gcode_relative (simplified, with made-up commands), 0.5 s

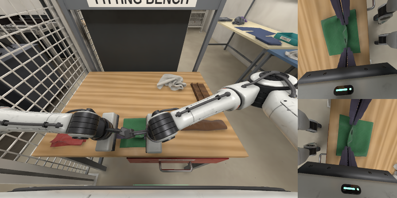R 328 10 890, 25 18 -95, 97 0 26, 2. L 335 123 888, 25 -17 -95, -97 0 -26, 3. Base. Head 0 49. Camera 148 0 1373, 66 0 -75, 0 -100 0

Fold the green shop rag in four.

T1 G91 G1 X-11.0 Y-0.3 Z0.1 A0.0 B2.8 C0.0 S33.4
T2 G91 G1 X-11.0 Y0.2 Z-0.1 A0.0 B2.9 C0.1 S32.1
